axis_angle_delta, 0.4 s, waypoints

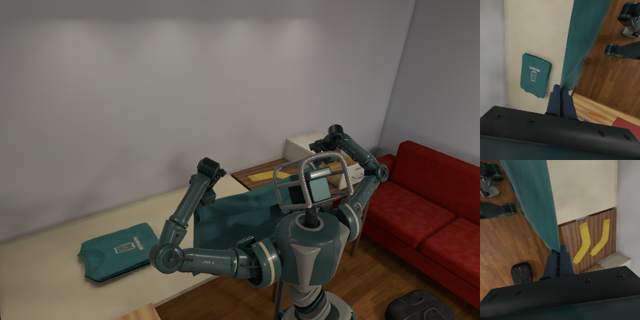R 304 -308 1227, 38 1 -92, 92 0 38, 4. L 305 306 1227, 39 -1 -92, -92 0 -39, 4. Base. Camera -596 771 1944, 72 -52 -46, -56 -83 5

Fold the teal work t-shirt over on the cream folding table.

right position: -0.2 -0.1 -0.2; rotation: 0.00 1.00 0.09 0.3; gripper: 0.2
left position: -0.2 0.1 -0.2; rotation: 0.01 0.96 -0.28 0.7; gripper: 0.0
